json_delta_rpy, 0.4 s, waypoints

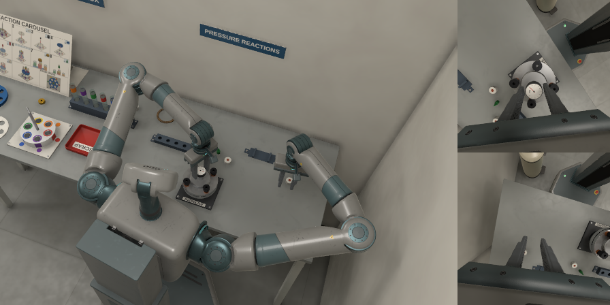R 471 -321 201, 0 0 -100, -27 96 0, 36. L 394 9 142, 0 0 -100, -94 35 0, 51. Base. Camera -406 -425 1623, 52 21 -83, 46 -89 6

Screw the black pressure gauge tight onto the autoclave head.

{"right": {"position": {"x": 0.1, "y": 0.1, "z": 0.0}, "rotation": {"roll": -0.1, "pitch": 0.0, "yaw": 0.0}}, "left": {"position": {"x": 0.0, "y": -0.7, "z": 0.4}, "rotation": {"roll": 0.1, "pitch": 0.0, "yaw": 61.7}}}
